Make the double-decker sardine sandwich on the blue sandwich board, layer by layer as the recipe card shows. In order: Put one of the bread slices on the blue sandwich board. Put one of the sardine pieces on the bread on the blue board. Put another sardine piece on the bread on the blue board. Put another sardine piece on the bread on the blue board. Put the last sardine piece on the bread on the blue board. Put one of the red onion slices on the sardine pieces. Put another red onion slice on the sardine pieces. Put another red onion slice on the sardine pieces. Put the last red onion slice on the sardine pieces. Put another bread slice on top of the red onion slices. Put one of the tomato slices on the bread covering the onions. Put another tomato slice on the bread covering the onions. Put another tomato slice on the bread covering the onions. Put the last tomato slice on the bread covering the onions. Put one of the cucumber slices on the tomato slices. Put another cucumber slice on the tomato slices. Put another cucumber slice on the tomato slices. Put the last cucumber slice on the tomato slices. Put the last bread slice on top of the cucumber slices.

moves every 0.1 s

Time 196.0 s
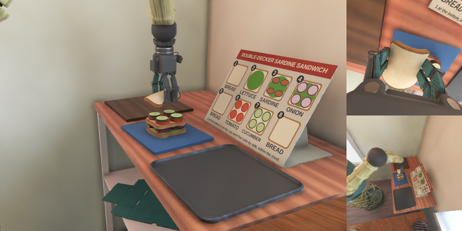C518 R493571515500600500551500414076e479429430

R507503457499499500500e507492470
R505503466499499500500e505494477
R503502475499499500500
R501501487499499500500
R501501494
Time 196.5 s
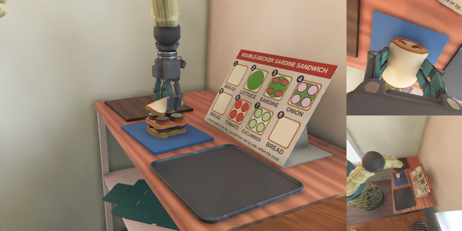C518 R496572499500600500552500415076e481426419

hold
hold
hold
hold
hold
hold
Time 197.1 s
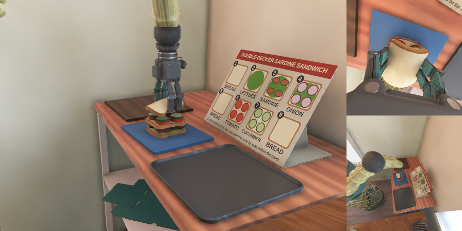C518 R496572498500600499553499415076e481426419

hold
hold
R499506500
R499512500
R500513501
R500510501
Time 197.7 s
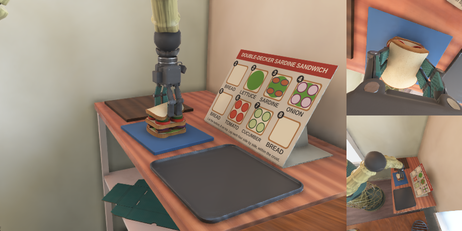C518 R496577498500600499553499415076e482427421

R499506500
R499502500501500500536
hold
hold
R500500500
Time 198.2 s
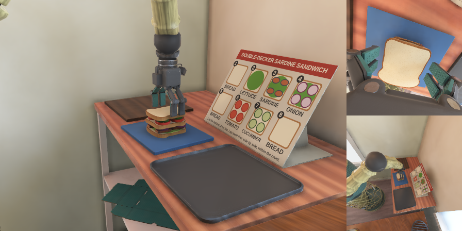C518 R496578498500600500553500415112e482428422

R499499500
R499495500
R500488500
R500479500e497492488
R499472499e495488483
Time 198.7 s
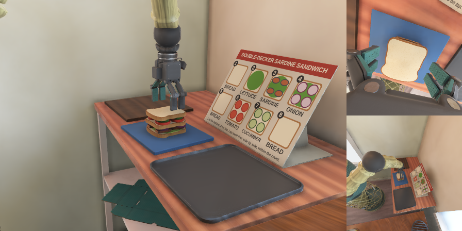C518 R496571498500600500553500415112e481426419

R495463497e491483478
R490458495e487479476
R482462490e484478477
R475472487e483480480
R476486487e486486487
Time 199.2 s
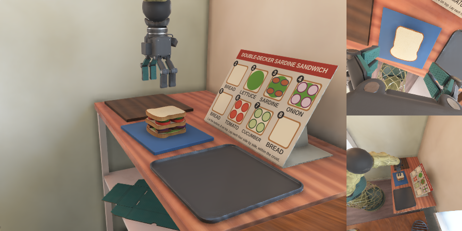C518 R487553493500600500553500415112e474414407

R481496490e491492494
R488501494499500500500e495496498
R494501497e499499500
R498501499e501500500
Re501501500
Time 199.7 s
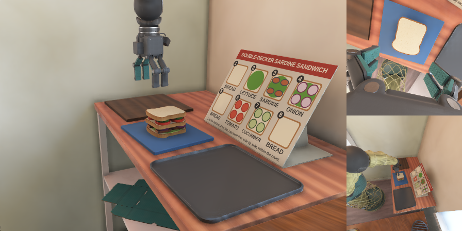C518 R483553491501600499553499415112e471412405

hold
hold
hold
hold
hold
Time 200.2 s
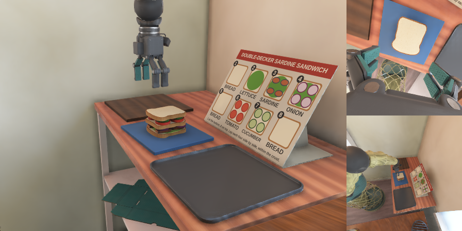C518 R483553491500600499553499415112e471412405

hold
hold
hold
hold
hold
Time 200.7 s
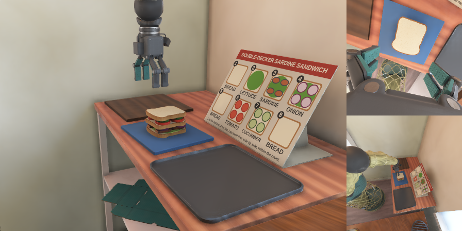C518 R483553491500600499553499415112e471412405

done
